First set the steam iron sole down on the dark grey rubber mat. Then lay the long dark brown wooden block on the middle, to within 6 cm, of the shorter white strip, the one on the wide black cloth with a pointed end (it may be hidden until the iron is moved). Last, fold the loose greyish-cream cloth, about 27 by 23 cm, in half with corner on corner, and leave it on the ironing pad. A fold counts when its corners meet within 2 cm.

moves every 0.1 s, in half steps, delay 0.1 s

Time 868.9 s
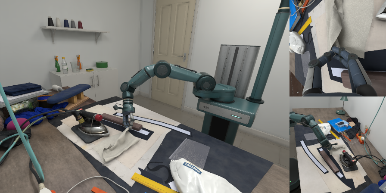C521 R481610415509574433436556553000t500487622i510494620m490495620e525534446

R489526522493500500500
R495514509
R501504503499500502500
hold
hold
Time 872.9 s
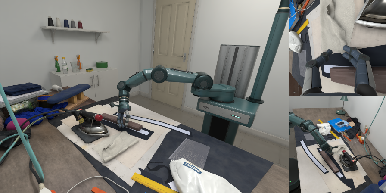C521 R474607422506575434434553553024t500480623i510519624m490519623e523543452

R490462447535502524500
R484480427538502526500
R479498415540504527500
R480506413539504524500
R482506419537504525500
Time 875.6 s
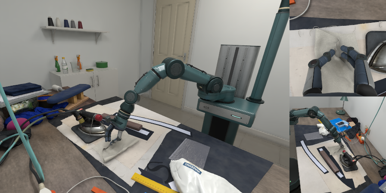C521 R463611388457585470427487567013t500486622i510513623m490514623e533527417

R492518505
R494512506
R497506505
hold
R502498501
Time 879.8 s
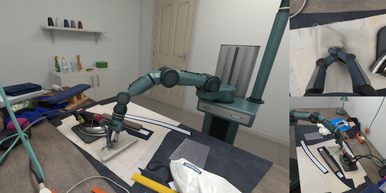C521 R463615387475591468426503567000t500504620i510486615m490508625e528538418

hold
hold
hold
hold
R503498499
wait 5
R496490502
R492480505501500503500
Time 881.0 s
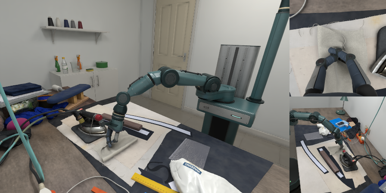C521 R462615387475591468426503567000t500503620i510486616m490508625e528538418

R490478505501496505500
R486480503502492508500
R484482504502490513500
R485484502502488515500
R487486502503490514500
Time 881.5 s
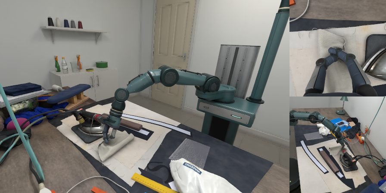C521 R459610388471590468422497563000t500504620i510486616m490508625e528538419

R492490502501492510500
R496496502501496505500
hold
hold
hold
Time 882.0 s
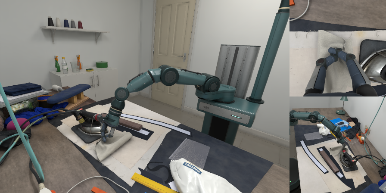C521 R456608388466588468419490558000t500504620i510486616m490508625e528537420

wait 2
R508498498498504496500
R516500496498510492500
R522504495497512489500
R523504493496514488500
R522504495496514488500
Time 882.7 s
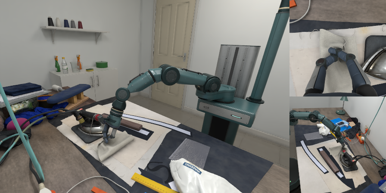C521 R459609387469590468423496564000t500504620i510486616m490508625e528536419

R522506495497512489500
R522512495498508492500
R519516495499504495500
R515516498
R513516498
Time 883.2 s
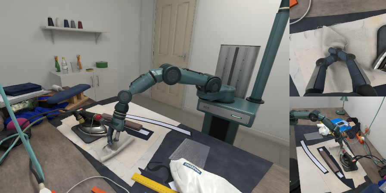C521 R464612385474591469429504570000t500504620i510486616m490508625e529535417

R510510499
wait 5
R502498501
Rt500517486i500498497m500476486
Rt500499497i500513504m500491494
Rt500483502i500524506m500505498
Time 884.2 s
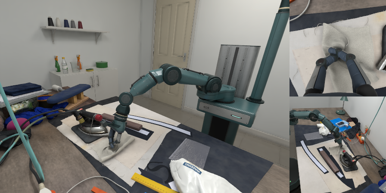C521 R466614385474591469429504570000t500504619i510486616m490508625e530535416

Rt500479503i500527507m500508499
Rt500476504m500509499
Rt500478504
Rt500492502m500503500
Rt500501501i500504501
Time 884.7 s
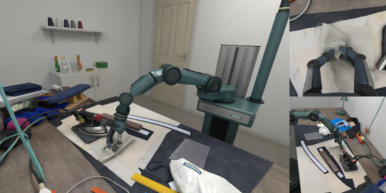C521 R466614385474591469429504570013t500485621i510509622m490515623e530535416

Rt500504500m500499500
Rm500499500
hold
hold
R502488501
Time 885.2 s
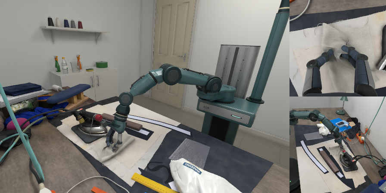C521 R466614385474591469429504570018t500483622i510515623m490516623e530535416

R502476504
R503470507
R501468505
R501472505
R501476505
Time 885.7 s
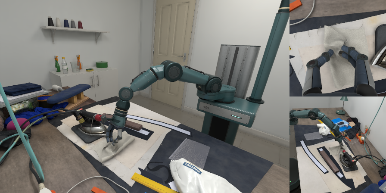C521 R466608386474591469429504570018t500483622i510515623m490516623e531531417

hold
R502494501
hold
hold
R497504505493500500500t500504500i500497500m500496500
R489508510486500501500t500504499i500496499m500497499
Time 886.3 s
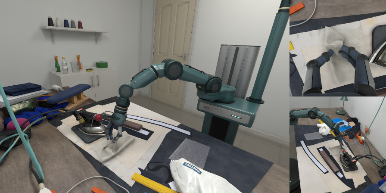C521 R466606386474591469429504570018t500483622i510515623m490516623e531529417

R484512514480500502500t500513495i500489496m500490497
R481514516476498502500t500503499i500497499m500498499
R479514515476498502500t500510496i500492497m500492497
R483514513477498503500t500496503i500504502m500502502
R492516509485500502500t500502500i500499500m500498500
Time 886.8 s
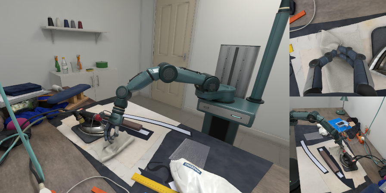C521 R461609389474584452428516568003t500492620i510508621m490509621e527535425

R500516504493500500500t500494503i500505502m500504502
R503514499
R505512499
R505508499
hold
